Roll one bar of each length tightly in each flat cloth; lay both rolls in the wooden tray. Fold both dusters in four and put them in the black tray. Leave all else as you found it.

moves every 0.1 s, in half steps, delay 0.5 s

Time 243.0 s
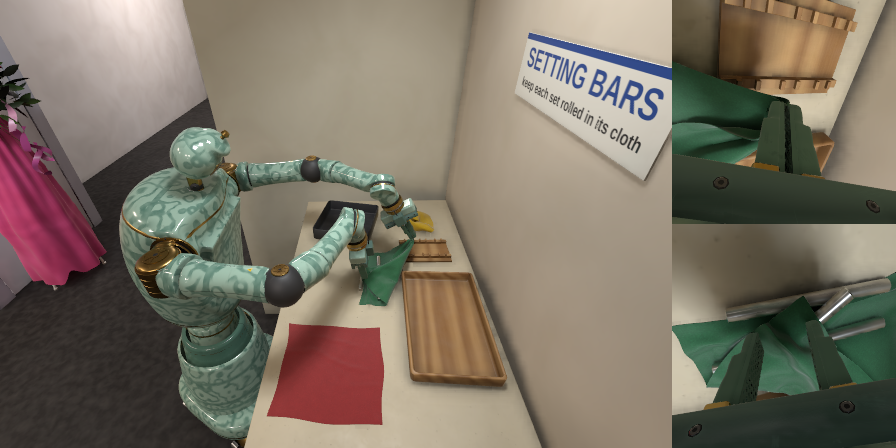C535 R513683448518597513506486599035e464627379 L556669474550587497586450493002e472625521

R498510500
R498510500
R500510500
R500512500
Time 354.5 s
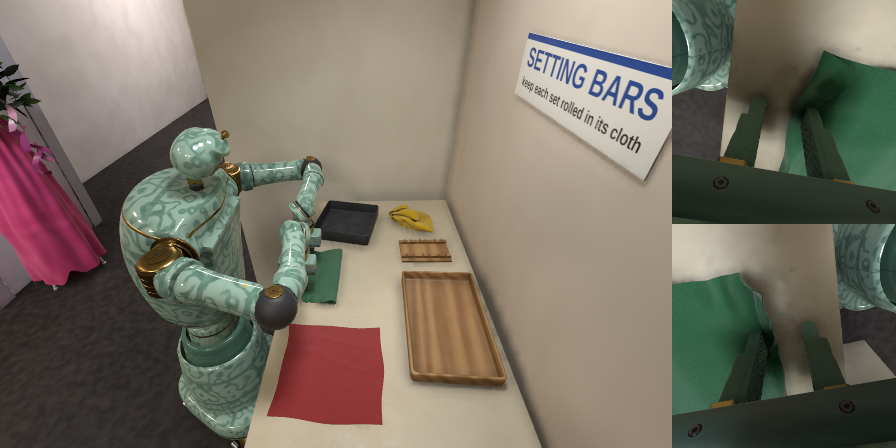C535 R458693441496600500400496505032e460632369 L462693475496600500600504494032e468637547

hold
hold
hold
hold
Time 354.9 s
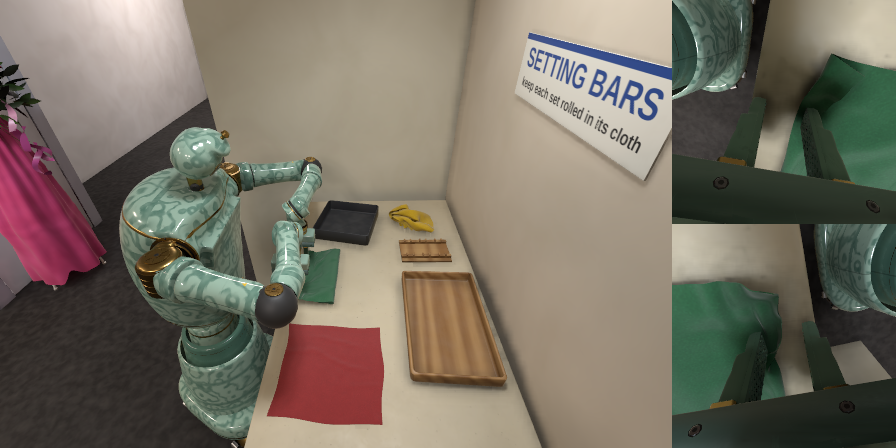C535 R454693442496600500400496505032e461631369 L458693475496600500600504494032e468638546

hold
hold
hold
hold
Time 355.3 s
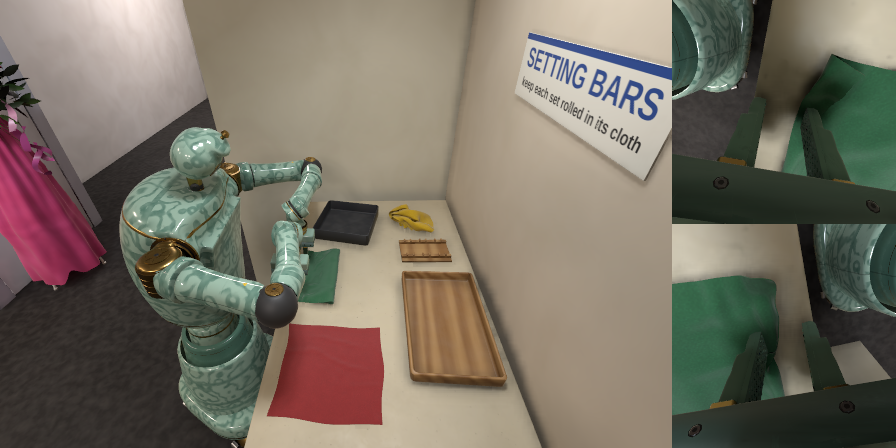C535 R454693442496600500400496505032e461631369 L457693475496600500600504494032e467638547

hold
hold
hold
hold
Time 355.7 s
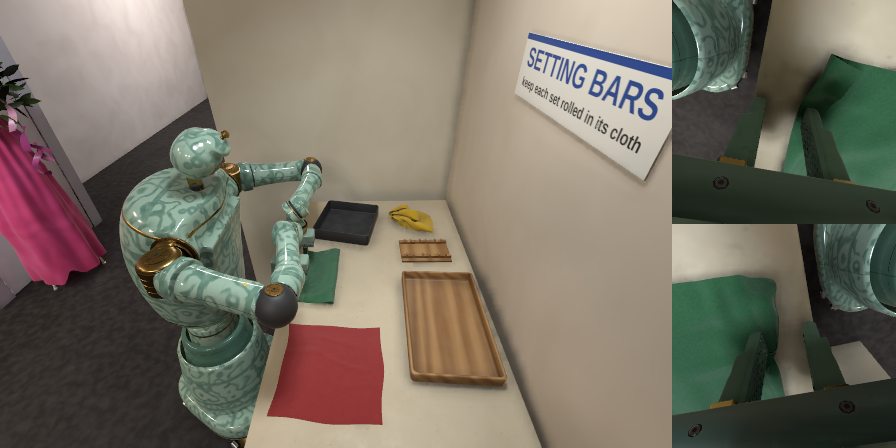C535 R454693442496600500400496505032e461631369 L457693475496600500600504494032e467638547

R505478494 L500488498500500500497
R511460489502500498506e492482481 L504478498500500500495
R520462476510500497500 L507472495
R525478466516500497506 L511476493500500498496
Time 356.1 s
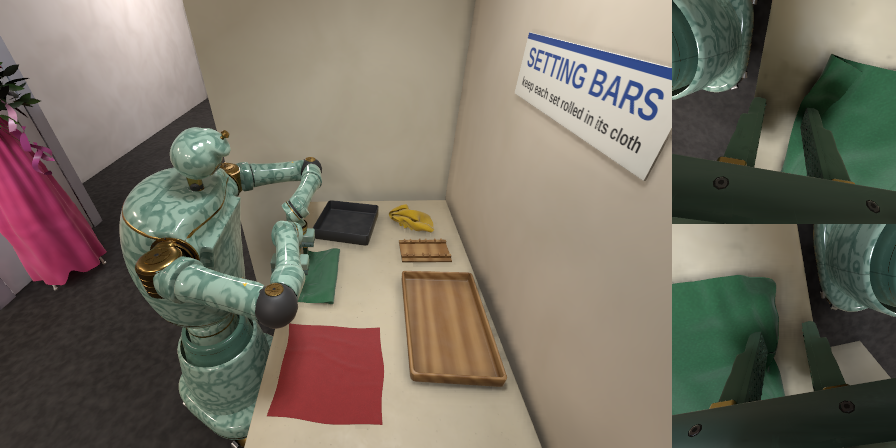C535 R454693442496600500400496505032e461631369 L457693475496600500600504494032e467638547

R530486461518500498500 L515482487
R530488461518502496505 L519488486500500498496
R530488461518502496500 L522490484
R530488461520500496504 L520492484500500498496
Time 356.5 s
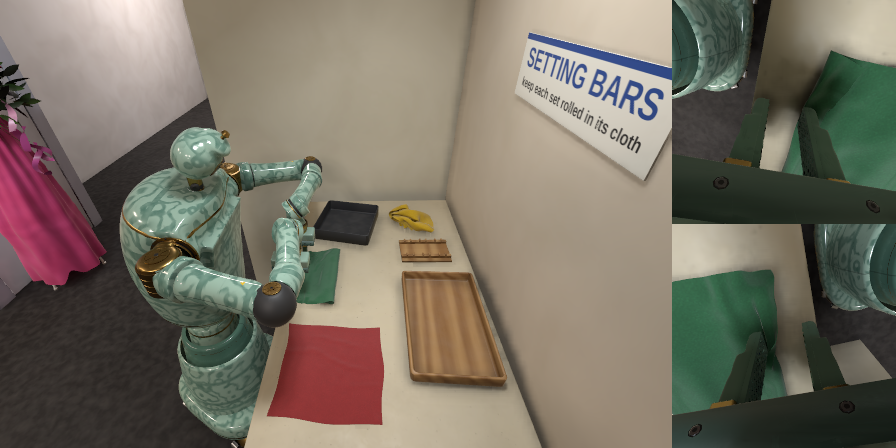C535 R455689440496600501400496505036e460629367 L458691475496600500600504494027e468636546

R530492461520500496500 L520492484
R529496463518500496504 L522492484498500498496
R529500464518500498500 L522494484498500496500
R529504468520502498504 L522496484
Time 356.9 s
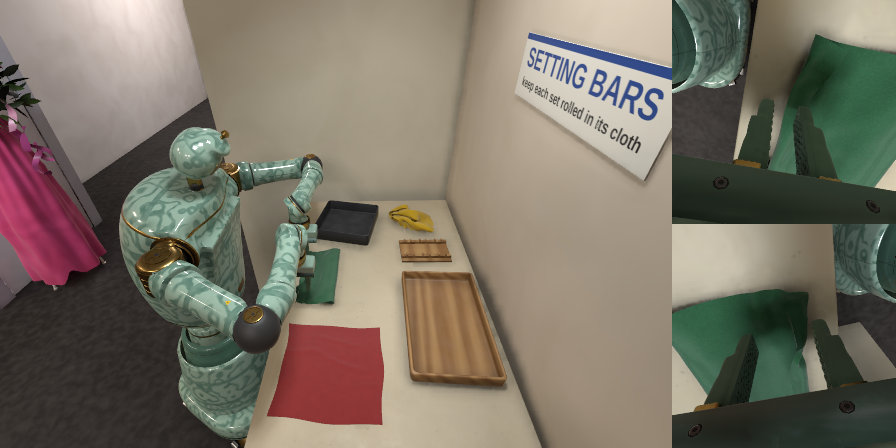C535 R462685432499599515400498505047e449634350 L462687472497600500600503494019e469633543

R529506468520502498500 L520496482
R531506469520500498503 L520498482500500498497
R529506468520500498500 L520500482
R529506468520500498504 L520502482
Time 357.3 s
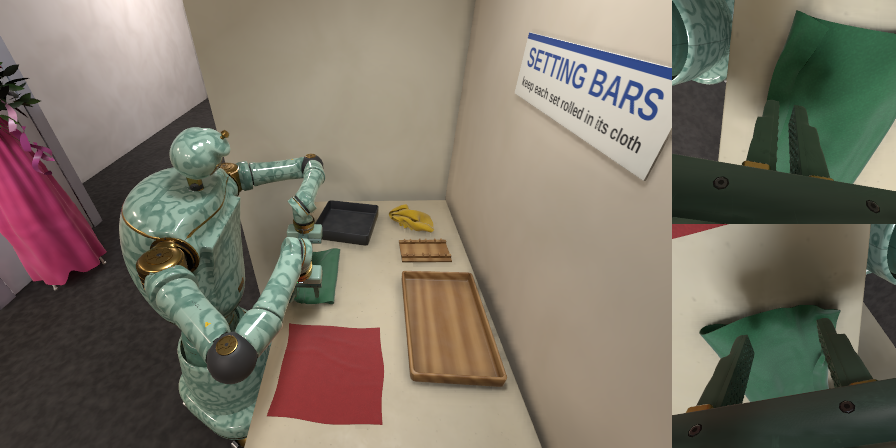C535 R468683425501596528400499505055e442637342 L466685469498600500600502494011e470632541

R529506468518502498500 L520504482
R529506470518502498504 L520504482500500500497
R529506470520500498500 L518504482
R529504470518500498500 L518504484
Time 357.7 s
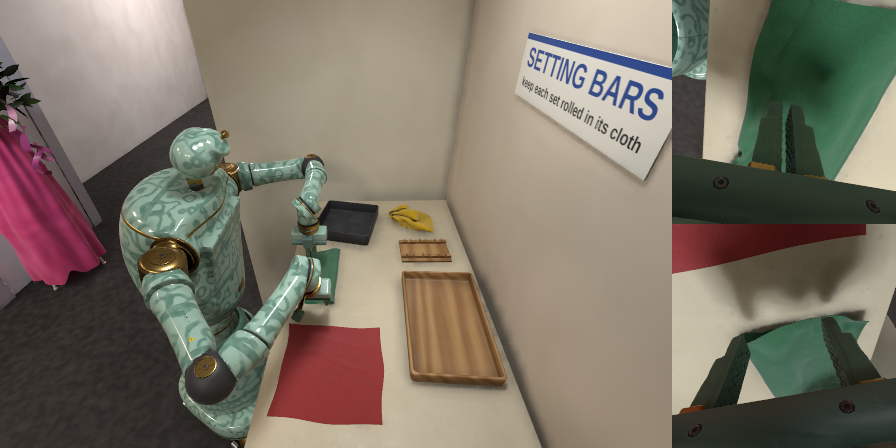C535 R474685418501591542400499505062e433642335 L470685465499600500600501494005e470631538

R518502482512502499500
L502500498
hold
hold
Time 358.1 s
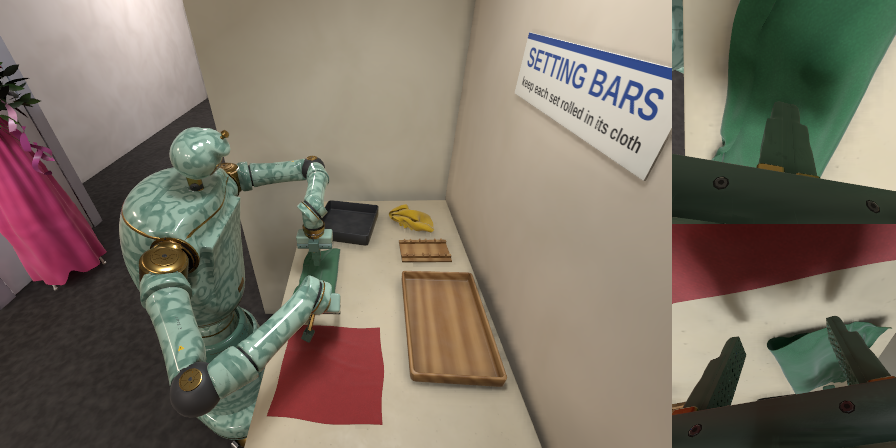C535 R481686412502584554400499505070e427645332 L475685461499600500600501494000e471631533

L506502499
L514504497
L516506497
L516506499
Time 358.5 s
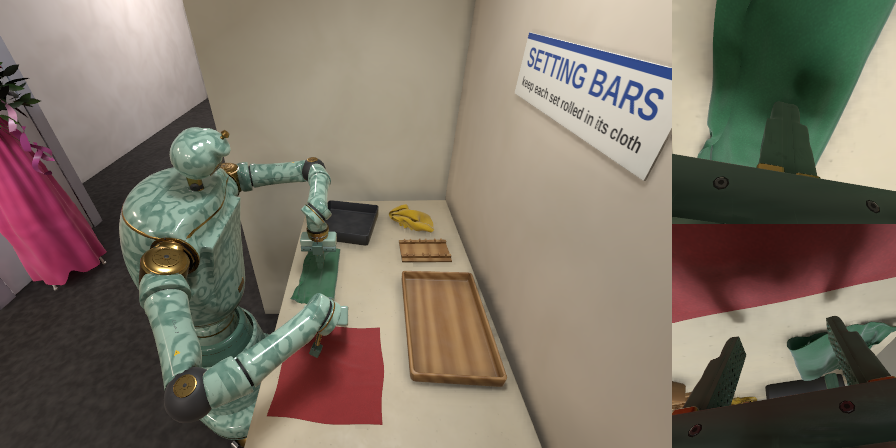C535 R485687408503579562400499506070e424646331 L477686459499600500600501494000e472631531

L514508499
L510510499
L504508498
hold
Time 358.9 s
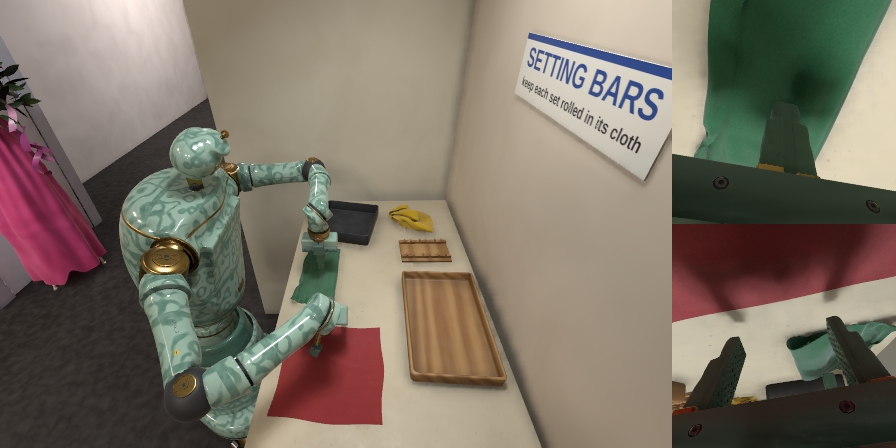C535 R485687408503579562400499506070e424646331 L479687459499600500600501494000e472632531

hold
hold
hold
hold
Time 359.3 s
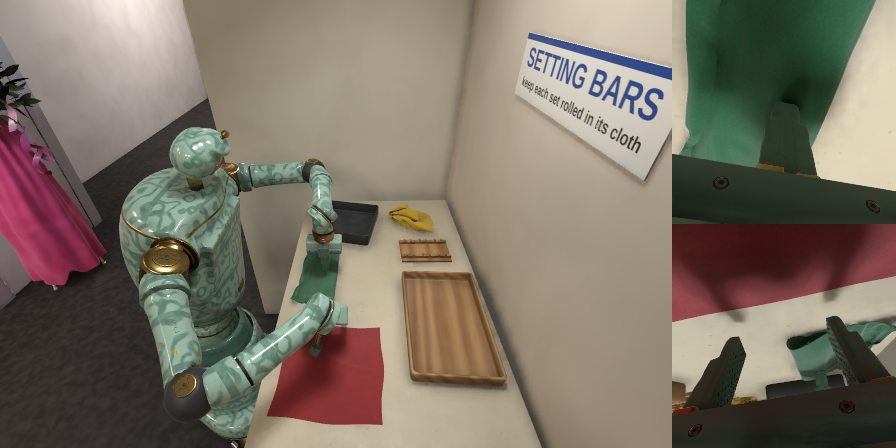C535 R485687408503579562400499506070e424646331 L482689459499600500600501494000e472633530

L500500502
L500502502
L498502500
L498502500
L500502500
L504502500
L508502499
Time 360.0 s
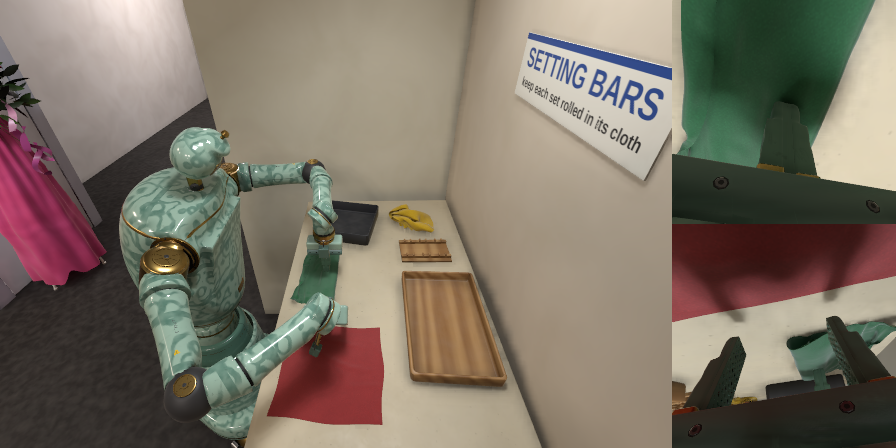C535 R485687408503579562400499506070e424646331 L482689459499600500600501494000e472633530

L510502499
L508502501
L508500501
L510502501
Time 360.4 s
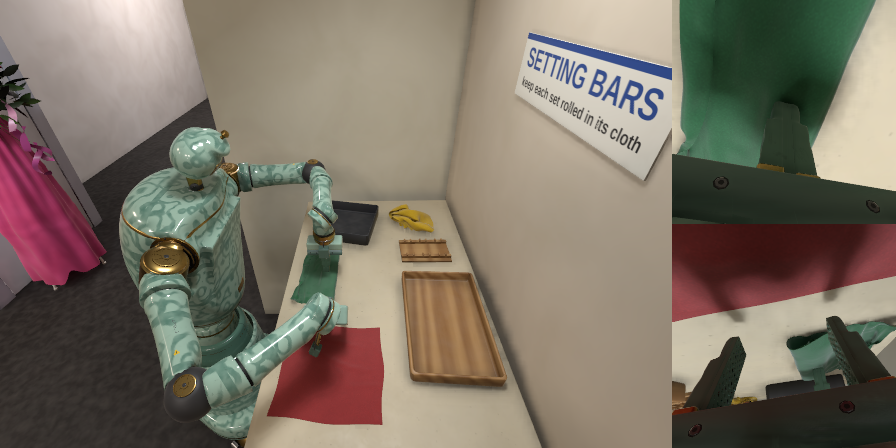C535 R485687408503579562400499506070e424646331 L482689459500600500600500494000e472633530

L510502499
L508502499
L510500499
L496500502
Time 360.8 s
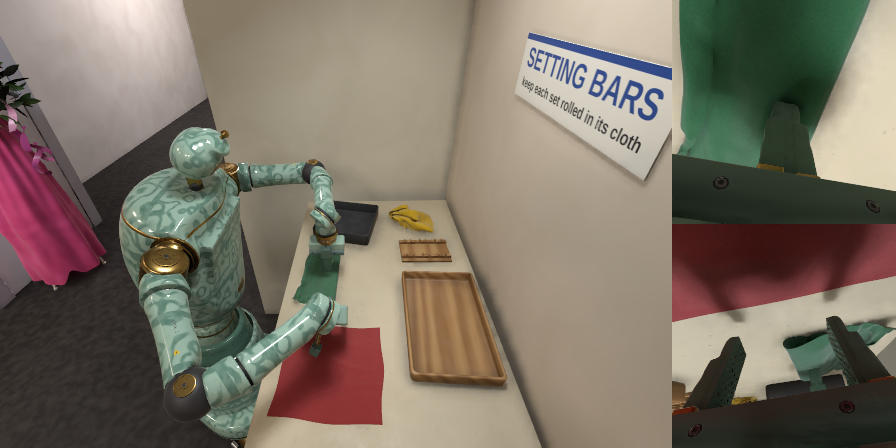C535 R485687408503579562400499506070e424646331 L484689458499600500600501494000e472633529

hold
hold
L500500500
hold
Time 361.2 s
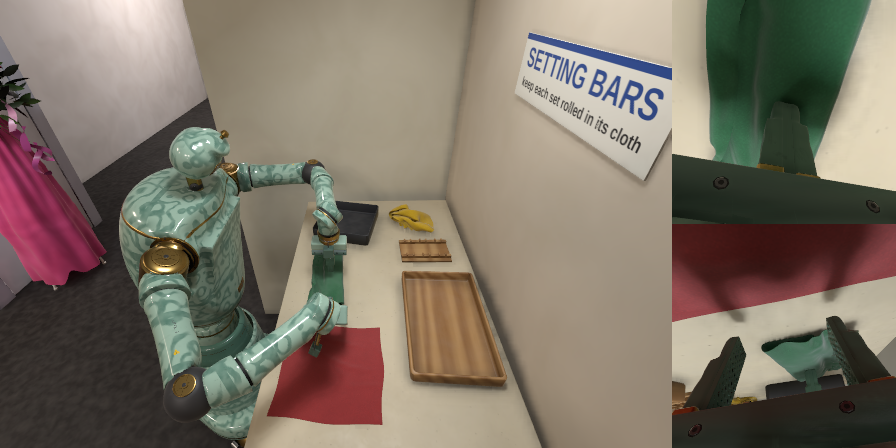C535 R485687408503579562400499506070e424646331 L486690458499600500600501494000e472633529

hold
hold
L498492500500500500506
L496484500500500500508
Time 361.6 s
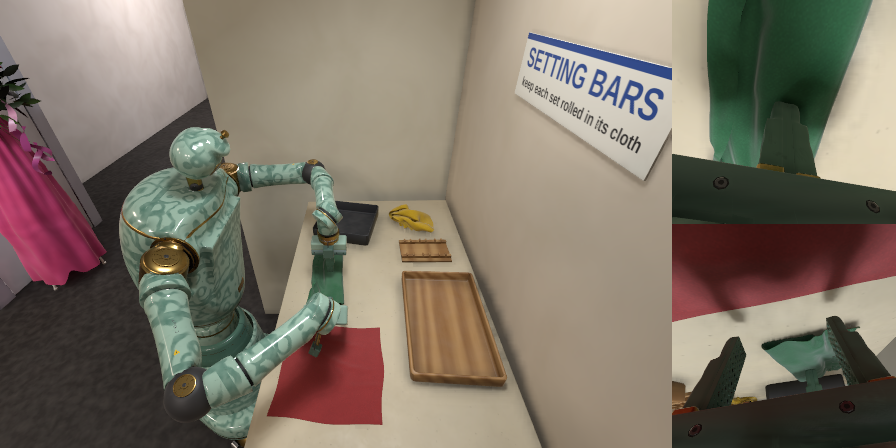C535 R485687408503579562400499506070e424646331 L486690458499600500600501494000e472633529

L492480499
L486482497500500502506
L482490496500500504500
L478498494499500506505
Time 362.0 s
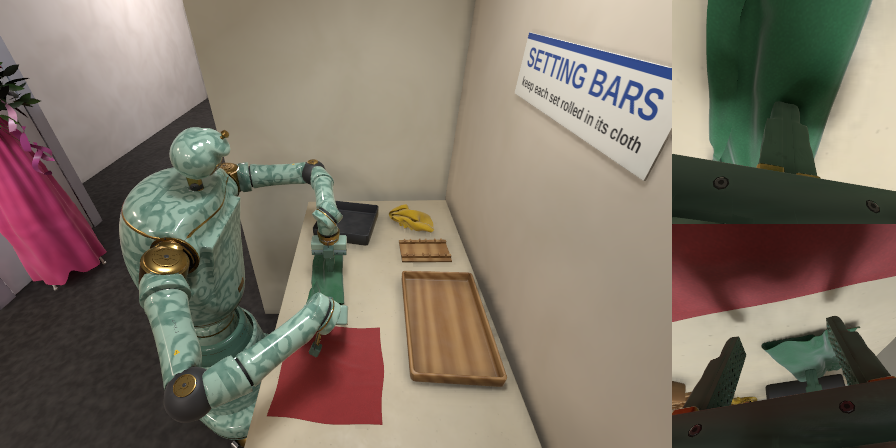C535 R485687408503579562400499506070e424646331 L486689458499600500600501494000e472633529

L476500496499500508500
L476500496501500506505
L476500496501500506500
L474500494501500506504
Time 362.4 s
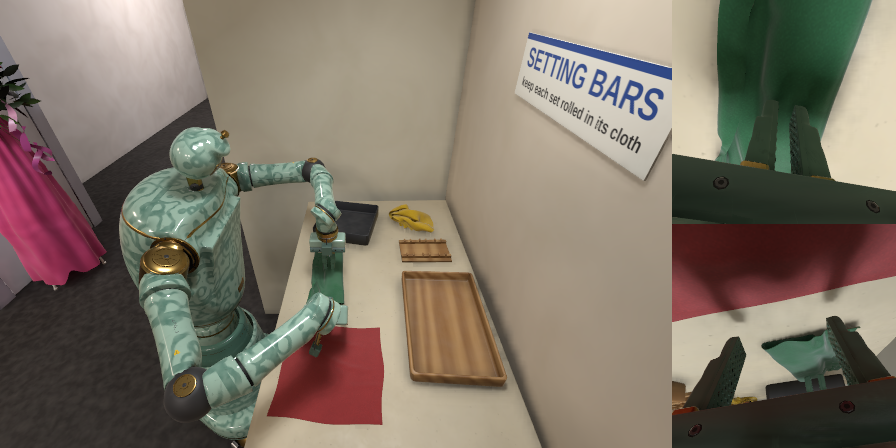C535 R485687408503579562400499506070e424646331 L484686458498600500600502494012e472631529

L476502494499500506500
L478504496499500506500
L480508498
L482512496
